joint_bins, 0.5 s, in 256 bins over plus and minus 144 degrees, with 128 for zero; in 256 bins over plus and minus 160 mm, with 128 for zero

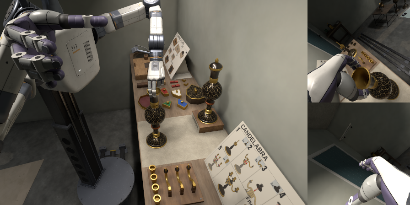R joints 67 69 -16 128 21 -99 135, 492 -453 802, 100 -1 2, -1 -100 -1, 96, tips 15 -12 123, 21 106 124, 4 106 125, -13 107 122, -28 104 102. L joints 104 45 -112 122 96 -38 -6, 426 56 360, 0 0 -100, -20 98 0, 60, tips 15 -10 125, 23 -85 126, 6 -85 125, -10 -43 56, -22 -41 51. Torso joints 884. Base. Camera 665 -672 884, -25 75 -62, 96 28 -5

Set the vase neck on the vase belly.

128 128 128 128 128 128 128 255 128 128 128 128 128 128 128 128 128 128 128 128 128 128 128 120 121 138 113 150 104 78 119 128 128 128 128 128 128 128 128 128 128 128 128 128 128 128 128 128 128 128
